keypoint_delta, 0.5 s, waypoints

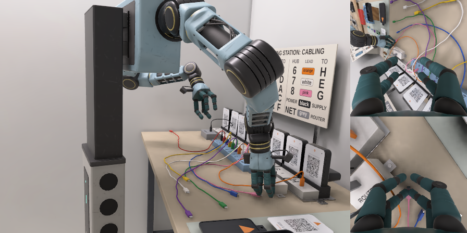R 291 382 856, 20 98 0, -47 9 -88, 6, tips 19 -12 131, 19 11 131, -19 6 129, -19 -7 129. L 141 193 1193, 28 71 -65, -29 71 65, 43, tips 18 30 131, 19 -29 131, -19 -29 131, -19 29 131. Base. Camera 407, 1 18 98, 100 -3 0

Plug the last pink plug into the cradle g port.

R499477514492501511486502504t500500499i500500500m500492496r500510495 L500500500498503503501497497t500501500i500499500m500499500r500501500 B500500500
